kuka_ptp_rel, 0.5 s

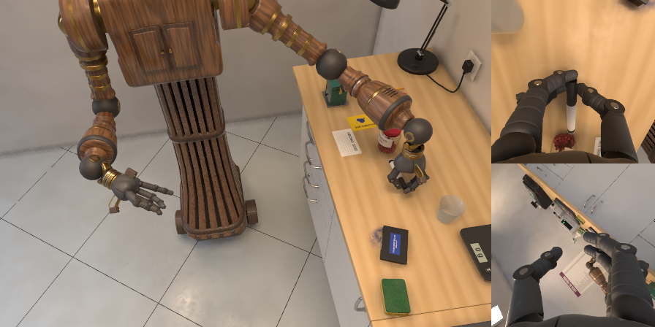R joints -5 7 111 69 -59 160, 542 -87 177, 57 78 -25, -64 23 -74, 34, tips 0 -26 145, 23 24 146, 0 25 147, -23 103 129. L joints 25 49 51 45 -81 58, 511 689 53, 10 2 -99, -6 -100 -2, 10, tips 0 13 144, 23 -2 145, 0 -15 147, -23 -84 143. Torso joints 917. Camera 1206 167 1165, -62 2 -79, 12 99 -7

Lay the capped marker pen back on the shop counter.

R: PTP_REL {A1 0.06, A2 -0.02, A3 -0.09, A4 -0.02, A5 -0.01, A6 0.00}
R: GRIP(34.2)
L: PTP_REL {A1 4.60, A2 -2.75, A3 -9.39, A4 -3.81, A5 4.38, A6 -4.36}
L: GRIP(0.0)
